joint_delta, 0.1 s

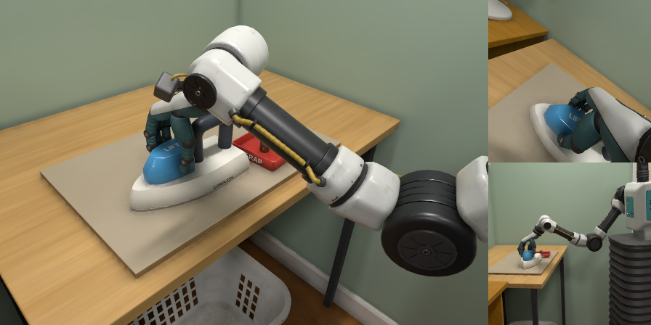R joints 34 5 90 -2 -82 20, 605 -274 78, 6 10 -99, 94 -33 2, 50, tips 15 15 124, 21 79 125, 4 80 125, -12 80 121, -27 76 109. Torso joints 315. Base. Camera 313 171 431, 28 -78 -56, -93 -36 4

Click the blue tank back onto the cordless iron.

R489501487503515501485t503537491i499483497m500490498r501496500l500501500 T499
